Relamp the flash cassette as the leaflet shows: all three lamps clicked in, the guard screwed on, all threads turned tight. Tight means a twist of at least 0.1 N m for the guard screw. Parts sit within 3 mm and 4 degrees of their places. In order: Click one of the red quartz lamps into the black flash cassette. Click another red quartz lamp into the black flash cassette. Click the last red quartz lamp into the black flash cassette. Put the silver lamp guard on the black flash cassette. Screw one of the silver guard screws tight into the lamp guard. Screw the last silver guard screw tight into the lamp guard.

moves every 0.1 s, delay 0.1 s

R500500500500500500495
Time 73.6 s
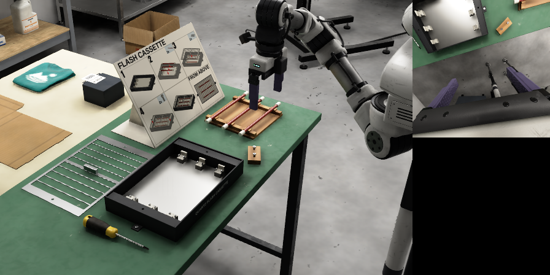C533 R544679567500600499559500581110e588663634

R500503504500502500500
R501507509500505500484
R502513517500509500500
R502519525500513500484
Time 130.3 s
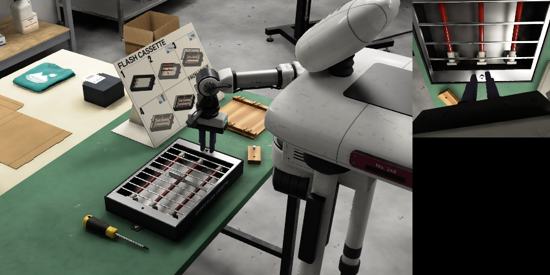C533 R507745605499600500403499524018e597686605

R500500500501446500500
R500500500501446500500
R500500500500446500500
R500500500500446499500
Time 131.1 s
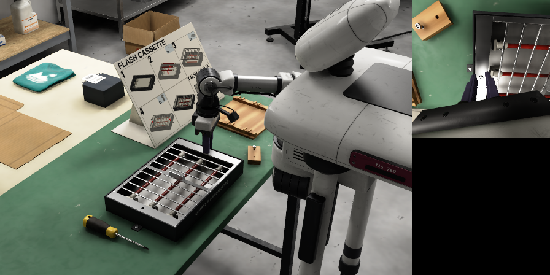C533 R507745605499600500491500400018e596700609

R500500500501446500500
R500500500501446500500
R500500500500446500500e498506501
R500500501500446499500e500491499
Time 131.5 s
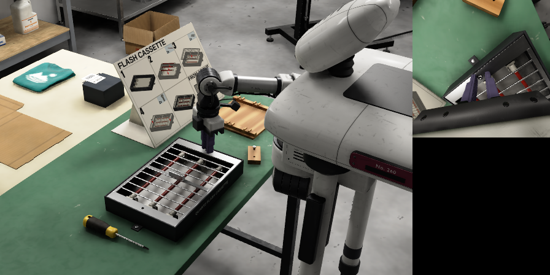C533 R507745604499600500566501425018e596701609

R500500500500446500500e500493499
R500500500500446500500
R500501500500446500500
R500500500501446500500e500495499
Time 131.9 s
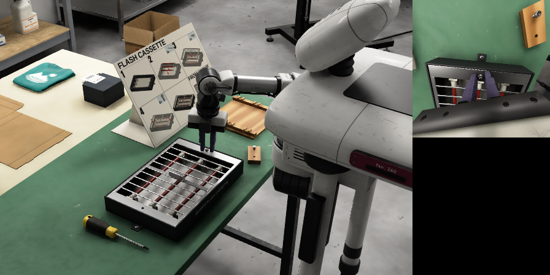C533 R507745605499600500600501497018e596701609

R500500500501446500500e501489498
R500499500501446500500
R500500500500446500500
R500501500500446499500
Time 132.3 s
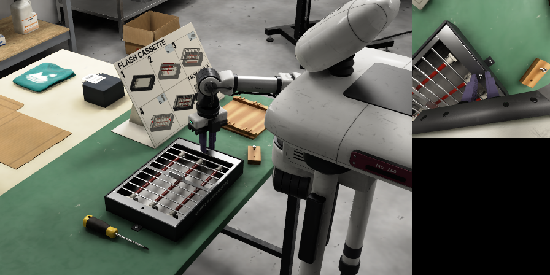C533 R507745605499600500571501570018e596701609

R500500500501450499500
R500500500500468500500
hold
hold
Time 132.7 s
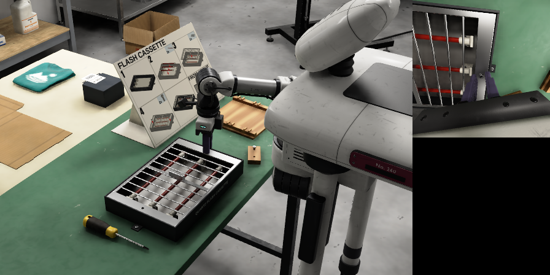C533 R507745605499600500521500598018e596703609

hold
hold
R499501501501500500481
hold
R500500500500500500500
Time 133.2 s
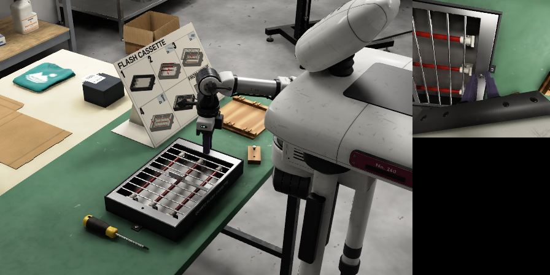C533 R506745605499600501520500598018e595703609

R500500500
hold
hold
R500500500500504500500
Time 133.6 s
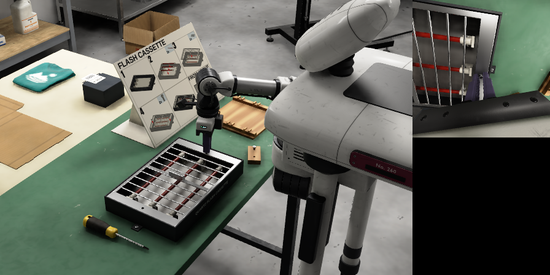C533 R506745605499600500520500598009e596703609

R500500500500522500500
R500500500499543500500
R500500500499552500500
R500500500500554500500
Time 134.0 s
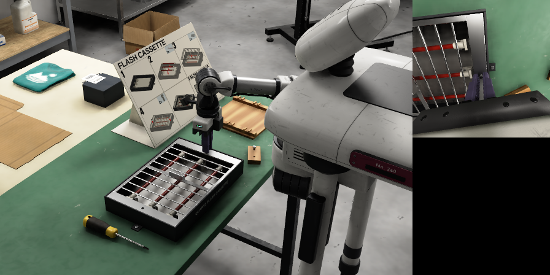C533 R506745605499600500559501581009e596700609

R500500500500554500500
R500500500500554500500
R500500500500554500500
R500500500500554501500
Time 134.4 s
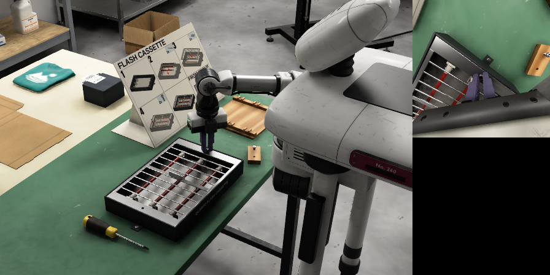C533 R506745605500600500599500512009e596695608

R500500500500554501500
R500500500499554500500
R500500500499554500500
R501500500500554500500
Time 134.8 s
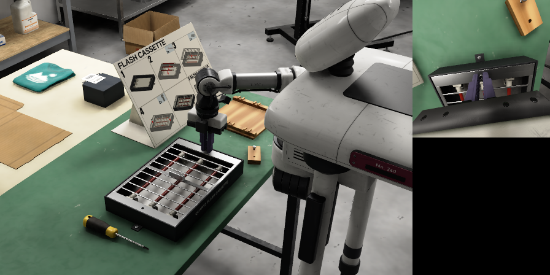C533 R506745605499600500577500436009e597689606

R501500500500554500500
R501500500500554500500
R501500500500554500500
R501500500499554500500
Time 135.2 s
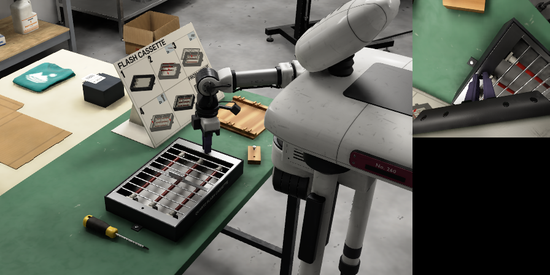C533 R506745605499600500507500400009e597681604

R501500500499554500500e500496498
R501500500500554500500e500503501
R501500499500554500500
R501500499499554500500e499500500
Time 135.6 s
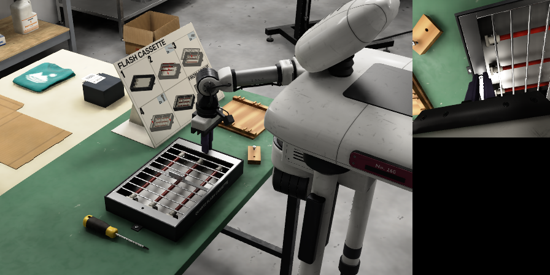C533 R506745605498600500432499426009e597679603

R501500499499554500500e499503501
R500500499499554500500e499505502
R500500499499554500500e499504502
R500500499499554500500
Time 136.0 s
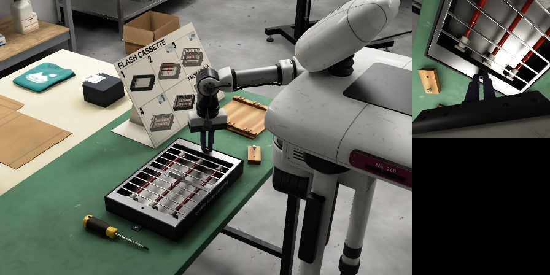C533 R506745605499600501400499499009e597680604

R500500499499554500500e500502501
R500500499499554500500e500504501
R500500499499553500500
R500500499499550500510
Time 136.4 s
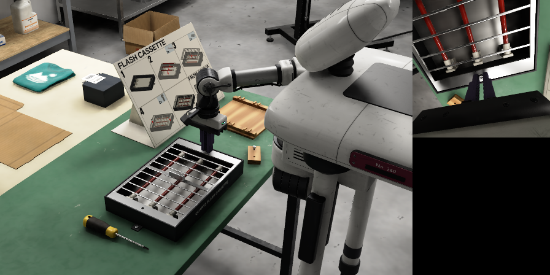C533 R506745605499600500423499564009e597680604

R500500500500532500509
hold
hold
R500500500500496500500
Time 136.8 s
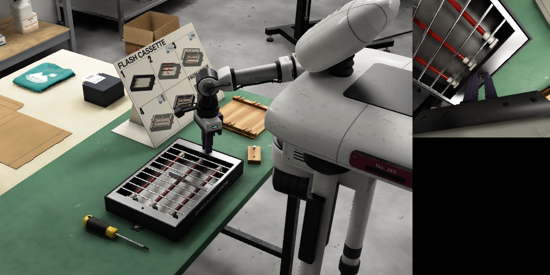C533 R506745605499600500462499592019e596675602

R500500500500477500500
R500500500500457500500e502518507
R500500500500448500500
R500500500500446500500
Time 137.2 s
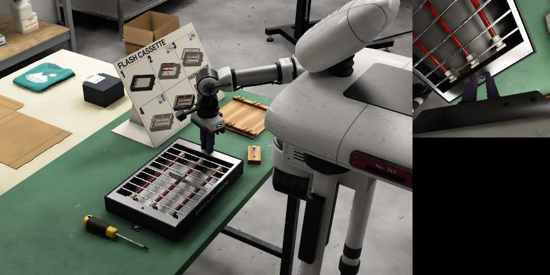C533 R506745605499600500434499575018e597679603

R500499500501446500500
R500499500501446500500
R500500500500446500500
R500501500500446500500e499519505
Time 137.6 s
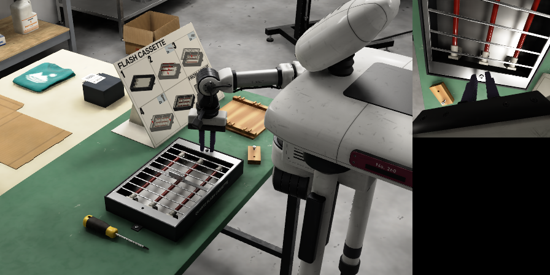C533 R506745605499600500400499493018e597688606

R500500500501446500500
R500500500501446500500
R500500500501446499500
R500500500500446500500
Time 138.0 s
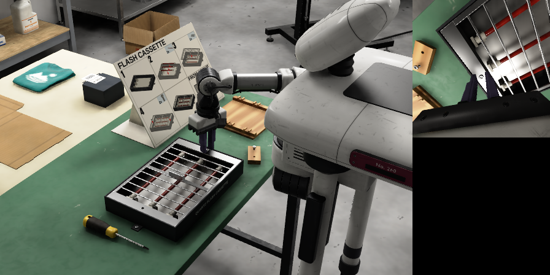C533 R506745605499600500436499423018e597694608

R500500500500446500500
R500500500501446500500
R500500500501446500500e496515503
R500500500500446500500e498505501
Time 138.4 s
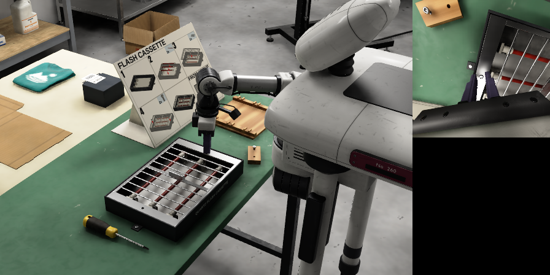C533 R506745605499600500502500400018e597698608

R500501500500446499500e500492499
R500500500501446500500
R500500500500446500500
R500500500500446500500e500500500
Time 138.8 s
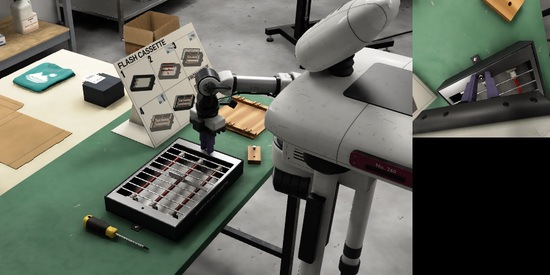C533 R506745605499600500580501440018e596700609

R500500500501446500500e501491498
R501500500501446500500
R500500500500446499500
R499500501500446499500e499499501
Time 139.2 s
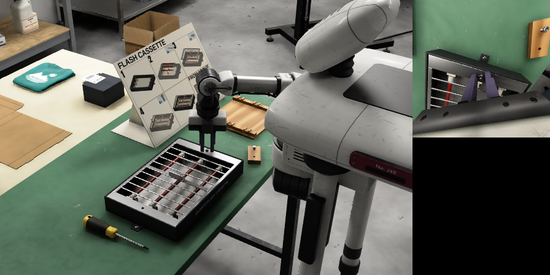C533 R507745605499600500598501517018e596700609

R500500500500446500500e500493499
R501500500501446500500
R500500500501445500500
R499500500500449500500
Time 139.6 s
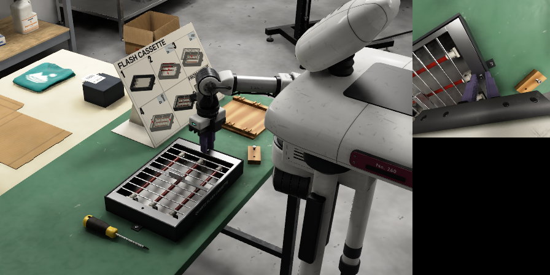C533 R507745605499600500555500584018e596701609

R500500500500469500500
R501500500500489500500
R500500500
hold
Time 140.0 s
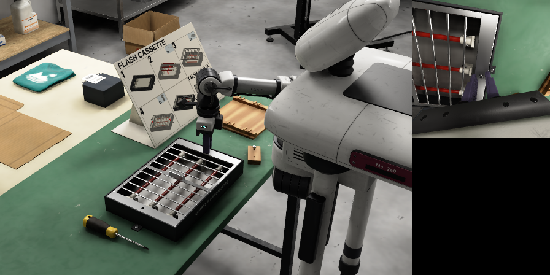C533 R506745605499600500519500598018e596703609

hold
hold
R500500500500500500482
hold
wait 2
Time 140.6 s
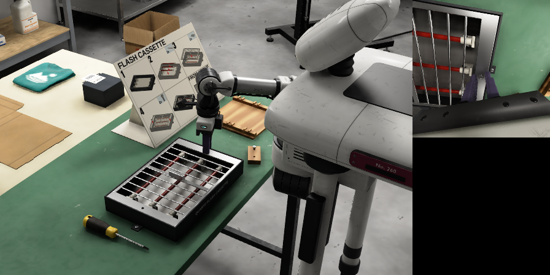C533 R506745605499600500519500598010e596703609

hold
hold
R500500500500504500500
R500500500500523500500
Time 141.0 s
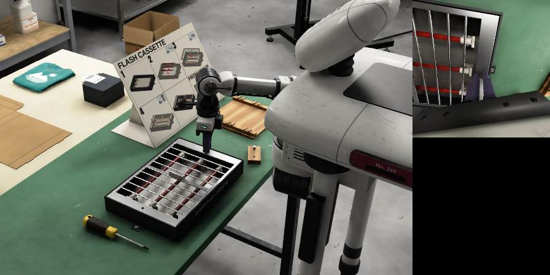C533 R506745605499600500522500598009e596702609

R500500500500543500500
R500500500500552500500
R500500500499554500500
R500500500499554500500
